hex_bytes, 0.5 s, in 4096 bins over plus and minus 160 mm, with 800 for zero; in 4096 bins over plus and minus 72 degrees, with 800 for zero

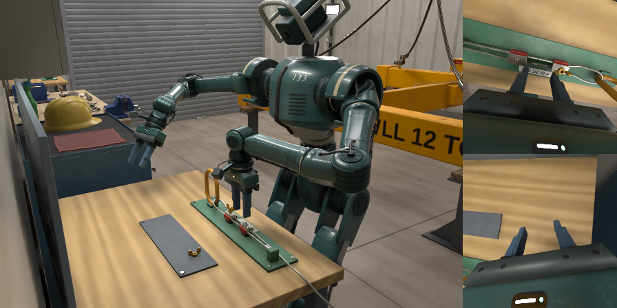R -323 423 1251, -42 79 -45, -73 0 68, 54. L 17 496 1022, 0 100 2, -50 -1 87, 44. Base. Camera 558, -1 31 95, 100 2 0

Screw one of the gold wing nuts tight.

8008008008008008008277E49D480A8008008009A3800800800
